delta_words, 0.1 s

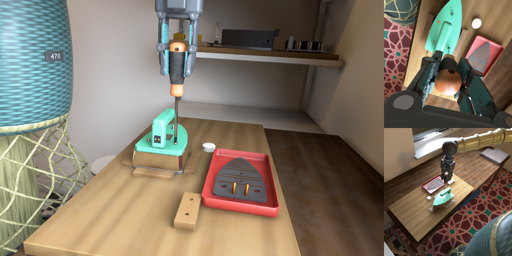R -26 46 525, 0 100 1, 100 0 -8, 30. Camera 280, 2 31 95, 100 -5 0

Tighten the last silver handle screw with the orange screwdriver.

R left 1 down 2 away 2 cw 26 close 10
